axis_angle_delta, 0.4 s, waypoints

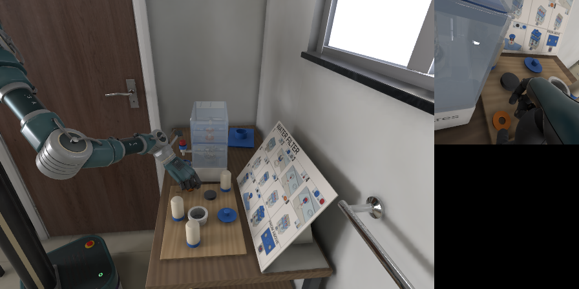R 508 -380 25, 20 6 -98, 29 -96 0, 27, tips 16 18 106, 16 77 108, 6 44 74, -10 40 66, -21 39 60. Base. Camera 138 -1043 628, 53 70 -49, 80 -60 0

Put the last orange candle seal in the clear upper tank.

position: 0.0 0.1 -2.2; gripper: 2.8; thumb: 0.1 0.0 0.0; index: 0.0 0.0 0.0; middle: 0.0 0.0 0.0; ring: 0.0 0.0 -0.1; little: 0.0 0.0 0.0
base: 0.0 0.0 0.0
